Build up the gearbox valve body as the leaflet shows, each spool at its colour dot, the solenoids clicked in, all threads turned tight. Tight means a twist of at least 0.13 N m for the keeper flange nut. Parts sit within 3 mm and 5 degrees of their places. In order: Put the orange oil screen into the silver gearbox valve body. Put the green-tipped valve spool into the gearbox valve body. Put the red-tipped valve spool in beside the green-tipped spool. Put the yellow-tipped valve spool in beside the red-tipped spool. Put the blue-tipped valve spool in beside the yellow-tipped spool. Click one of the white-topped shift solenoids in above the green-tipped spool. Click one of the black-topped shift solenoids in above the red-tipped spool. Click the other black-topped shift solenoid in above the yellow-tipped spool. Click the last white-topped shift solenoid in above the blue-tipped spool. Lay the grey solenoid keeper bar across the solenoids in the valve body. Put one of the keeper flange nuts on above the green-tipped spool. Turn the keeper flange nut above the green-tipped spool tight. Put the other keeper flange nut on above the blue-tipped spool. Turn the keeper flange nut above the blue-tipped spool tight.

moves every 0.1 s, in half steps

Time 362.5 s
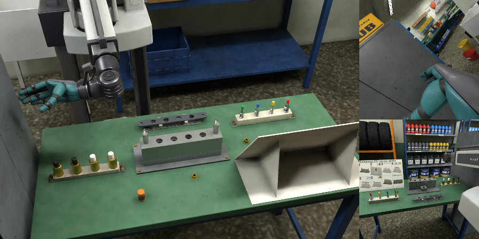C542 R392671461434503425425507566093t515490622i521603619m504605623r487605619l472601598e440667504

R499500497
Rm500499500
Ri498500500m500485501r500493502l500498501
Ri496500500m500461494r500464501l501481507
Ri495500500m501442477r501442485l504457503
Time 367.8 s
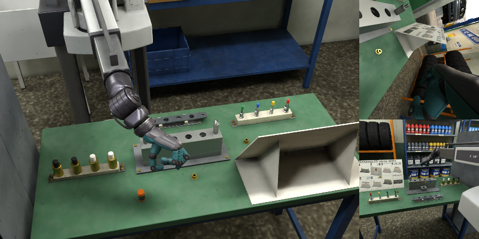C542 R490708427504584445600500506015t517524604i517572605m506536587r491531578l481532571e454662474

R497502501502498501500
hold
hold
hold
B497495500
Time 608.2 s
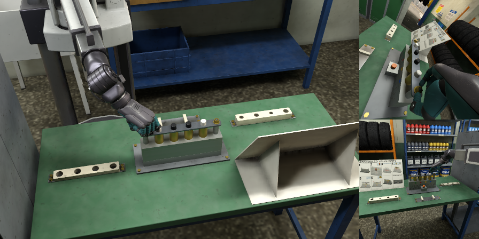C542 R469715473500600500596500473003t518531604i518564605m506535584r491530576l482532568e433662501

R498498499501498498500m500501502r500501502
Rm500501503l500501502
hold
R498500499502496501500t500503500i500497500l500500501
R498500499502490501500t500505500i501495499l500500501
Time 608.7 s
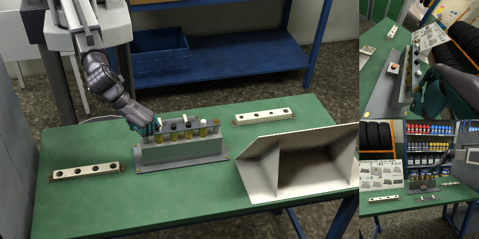C542 R469715473500600500597500474003t518532604i518564605m506536586r491531578l482532570e433662500

R501500498500488500500
R499500497500492500500t500502500i500500499
R498500499500510500500t500501498i500497498m500500499r500500499
R496500498500544500500t501505496i501493496m500499496r500499496l501499497
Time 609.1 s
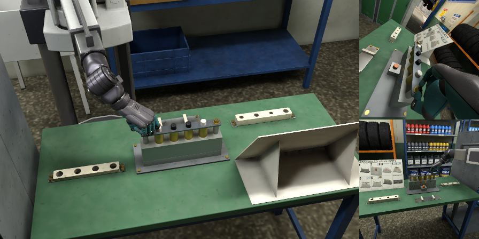C542 R469715473500600500597500477000t518534604i519562604m506536586r491531578l482532570e433662500

R496500500501576498500t501508495i502490495m500498496l502499496
R496500500499596497500m500498496r500499496
R497498501498602499500t501509496i502490495m500498496r500499496l502500496
R496498503498604499500m500498496r500499496l501499496
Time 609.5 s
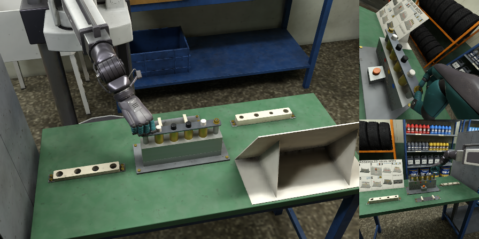C542 R468715474500600501562501422000t518535603i519560604m507534581r492530574l483531565e438662515

R499498502499604497500m500499496r500499496l501499496
R499500502498608499500t501509495m500499496r500499496l501499496
R499500502500612500500m500499496r500499496
R500500500500618500500m500499496r500499496l500500497
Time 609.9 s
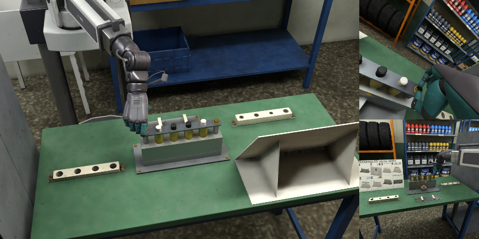C542 R468715474501600501486502401000t518535604i520560604m507532576r492529570l484530560e453662522

R500500500499616502500m500499496r500499496
R500500500498580504500
R499500497498532504500m500500497r500500496l500501499
hold
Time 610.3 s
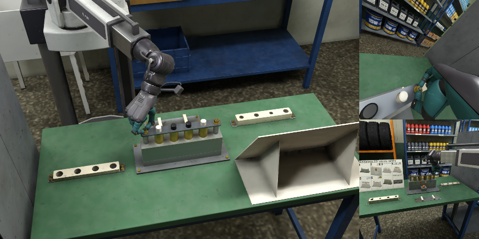C542 R468715475500600499434500425000t518535604i520560604m507531572r492528566l483530558e468662518

hold
R499500497502508501500t500506497i500494497r500500499
Rt500501500i500499500m500500501r500500501
R499500497500476500500t500499500i500501500l500500501
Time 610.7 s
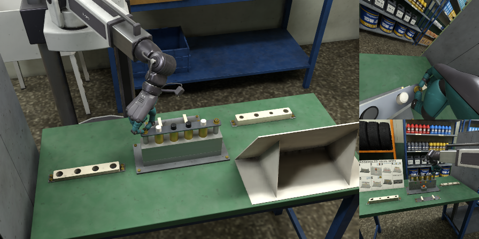C542 R468715475500600500431500427000t517535604i519561605m507532571r492528565l483531557e469662517

R497500496500436500500
R496500498500406500500t500498500i500501500
R497500496500392500500
R497498496498390499500t500497500i500502500
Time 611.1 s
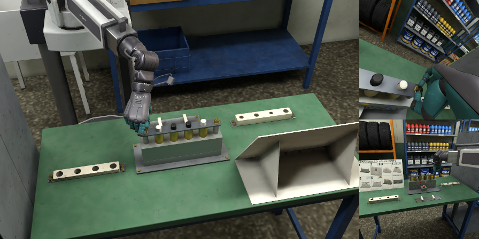C542 R468715474499600501488501401000t518533604i519563605m507532572r492528566l483531557e454662522

R497498496498396499500t500497500
R496500495498398499500t500498500m500500501r500500501
R497500494500398500500t500500499m500502507r500500503l500500505
R499500493500394500500t500501500i499500500m500502509l500500504
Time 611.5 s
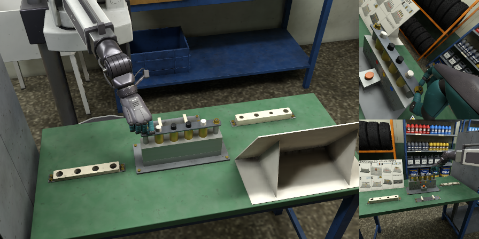C542 R468715474498600500562501422003t518530604i519564605m507532574r492528567l483531559e438662515

R501502494501390498500m500503509r499502506l500501508
R502500496502406496500m500503508r499502506l500500504
R500498496502450496500m500501503r499502506l500500503
Rm500501503r500501503l500500505
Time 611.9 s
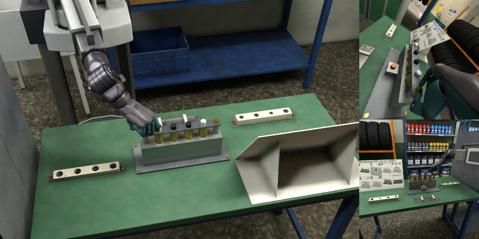C542 R469715473500600499596500473003t518531604i518565605m507535584r491530575l482531565e433662501

Rm500501502r500501503l500501506
Rl500501502
R500500500500496500500t499503499i500497499l500501503
R500500500500488500500t500505500i501495499l500501502
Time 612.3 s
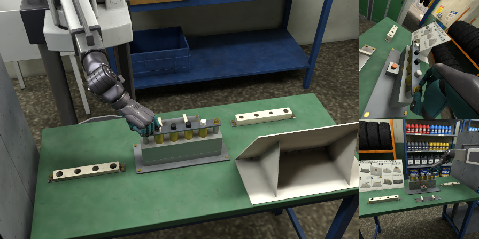C542 R469715473500600500597500474003t518532604i518564605m507536586r491531578l482532569e433662500

R499500497500486500500
Rt500498500i500495499
R498500499500516500500t501505496i501494496m500500499r500500498l500500499
R496500498501552498500t502514491i503487491m500498496r500499496l501499497
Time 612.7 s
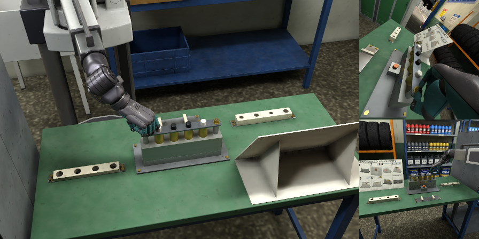C542 R469715473500600500597500475000t518533604i519560604m507536586r491531578l482532570e433662500

R496500500501582498500t502520488i504483487l502499496
R496498500501598498500t502521487i504482487m500498496r500499496l502500496
R497498501498604499500m500498496r500499496l502500496
R497498501498604499500m500499496r500499496l501499496
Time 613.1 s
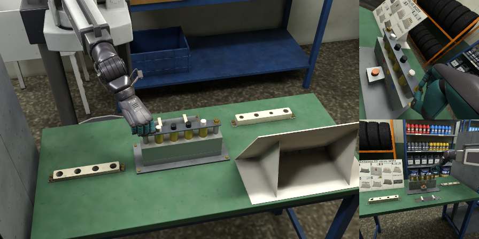C542 R468715474500600501559501420000t518535604i519559604m507534581r492530574l483531565e438662515

R499498502498604499500m500499496r500499496l501499496
R499498502498608499500m500499496r500499496l500499496
R499498502498612499500m500499496r500499496
R498498499497588501500m500499496r500499496l500500498
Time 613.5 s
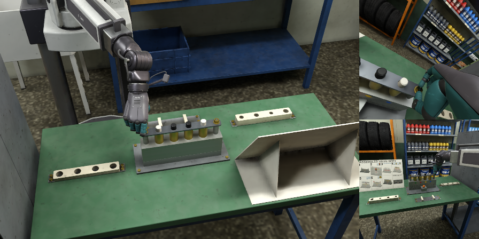C542 R468715474501600501483502401000t516535604i519560604m507532576r492529569l483530560e454662522

R498498499497556501500i504481486m500499496r500499496l501501498
R496500498497528501500
R496500498499510502500t507519485m500500497r500500496l500501499
hold
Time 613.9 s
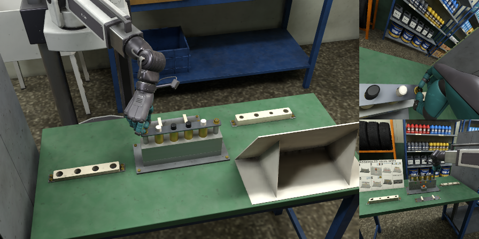C542 R468714474500600500458500409000t514535605i519559603m507532572r492528566l484531557e461662521

hold
Rt506518487i503486491
R498502499t502507495i501494497r500500499
Rt499500500i500501501m500500501r500500501
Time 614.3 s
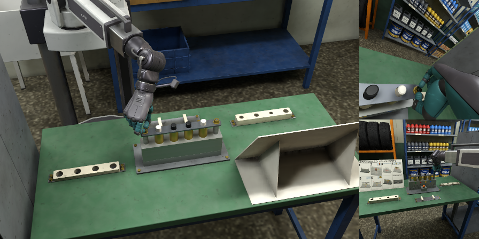C542 R468714474500600499458499409000t515535606i519559603m507532571r492528565l483531557e461662521

Rt499499500
Ri500502501
Rt500498500
Rt500497499i500503501
Rt501493500i499507502m500501504r500500503l500500503
Rt502495499i498508502m500502509r500501506l500500505
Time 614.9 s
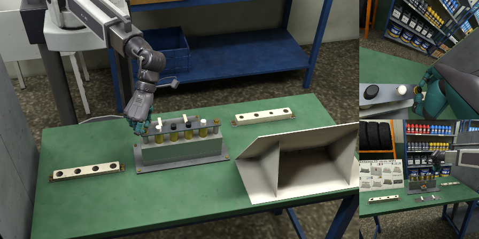C542 R468714474500600500458500409002t514530606i519563604m507532572r492528567l483531558e461662521

Rt502497499m500502510l499500508
Rt502500498i499501500m499503509r499502507l499501509
Ri500499500m499503507r500501503l500500506
R499498497t501498499i500501500m500501503r500501503l500500504
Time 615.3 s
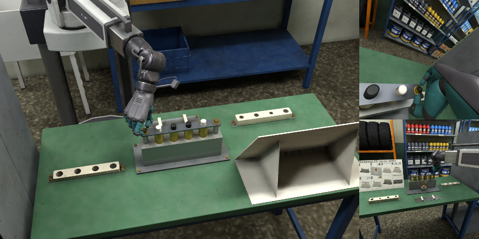C542 R468715474500600500458500409009t517528604i517568605m506535584r492530575l482531567e461662521

R499494497t500495500i499505500m500501503r500501502l500501502
R498488499t499492502i499508500l500501502
R496476498t499493503i499508500r499501502l500501502
R496466498
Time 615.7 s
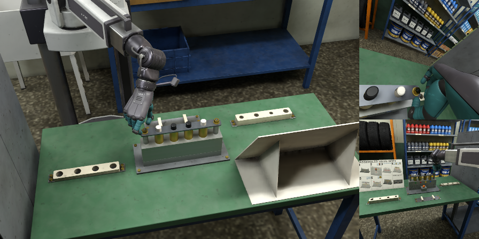C542 R468712474500600500458500409020t516520605i517576605m506536587r491531577l482532569e461660521

R496462503502490505500t500498501l500500502
R495460506502480510500t500499500
R491462509503472515500
R490462511504464518500
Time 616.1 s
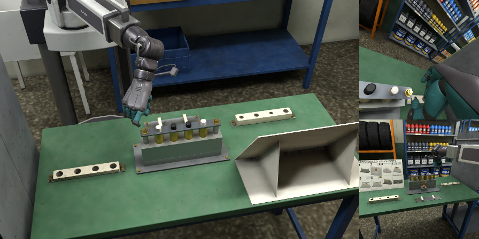C542 R467703476493600501470499405023t516518606i516578605m506536587r491532579l482532571e460653523

R489464512503462520500
R489468512502464519500
R490472511502468517500
R491478509504472513500
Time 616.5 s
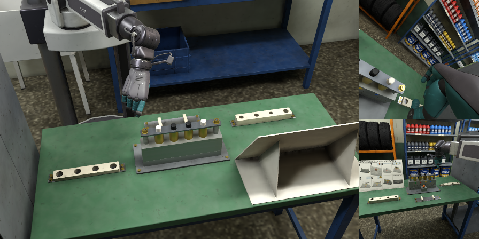C542 R464696479479598499497498400023t516518606i516578605m506536587r491532579l482532571e457647527

R492486507502480510500
R493496505502488505500
R496500503501494503500
hold
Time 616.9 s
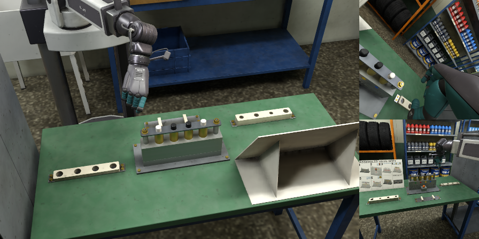C542 R463694480474597498509500400023t516518606i516578605m506536587r491532579l482532571e455646529

hold
hold
hold
hold
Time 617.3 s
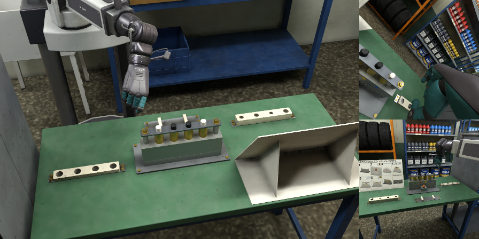C542 R463694480474597497509500400023t516518606i516578605m506536587r491532579l482532571e455646529

hold
hold
hold
